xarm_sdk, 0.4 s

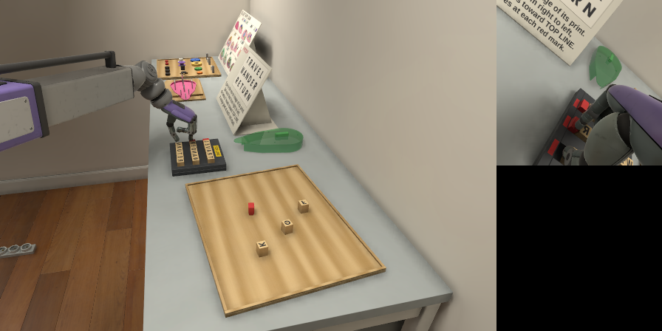R 710 457 872, -6 3 -100, 93 -35 -7, 11, tips 15 26 122, 15 69 123, 6 36 87, -9 31 79, -18 32 70. Base. Camera 329 -473 1385, 47 70 -53, 83 -55 1
arm.set_servo_cartesian([709.8, 456.7, 872.1, -176.1, -0.5, 69.3])
arm.set_gripper_position(102)
arm.move_thumb(14.7, 26.3, 122.2)
arm.move_index(14.8, 69.1, 123.0)
arm.move_middle(5.8, 35.8, 86.9)
arm.move_ring(-8.7, 31.4, 78.5)
arm.move_little(-18.4, 32.3, 70.2)
base.move(0.0, 0.0, 0.0)

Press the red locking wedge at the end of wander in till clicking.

arm.set_servo_cartesian([708.6, 456.8, 863.1, -175.9, -0.3, 69.3])
arm.set_gripper_position(100)
arm.move_thumb(14.8, 26.1, 122.2)
arm.move_index(14.7, 69.6, 123.2)
arm.move_middle(5.7, 35.9, 87.0)
arm.move_ring(-8.7, 31.2, 78.1)
arm.move_little(-17.2, 31.8, 70.1)
